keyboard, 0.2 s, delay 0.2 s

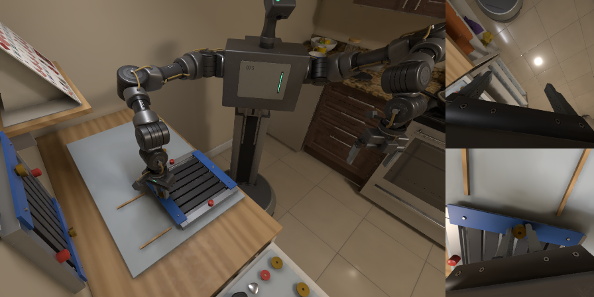R -204 712 526, 0 100 0, -92 0 40, 25. L 510 501 524, 0 100 0, 100 0 -8, 110. Base. Camera 1621, 3 66 75, 100 -4 0

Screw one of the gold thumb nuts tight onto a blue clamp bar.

R> e23 x6
